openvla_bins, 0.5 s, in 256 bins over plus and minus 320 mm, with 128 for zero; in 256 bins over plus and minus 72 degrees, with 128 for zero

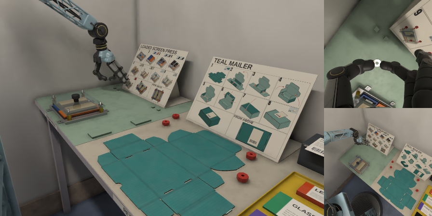R -309 -162 1379, 10 88 46, 98 0 -22, 11, tips 0 -20 158, 30 101 173, 0 15 160, -30 108 170. Base. Camera 435, 1 -93 -37

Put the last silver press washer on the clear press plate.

122 132 97 127 74 106 0 128 128 128 128 128 128 128 128 128 128 127 128 128 128 128
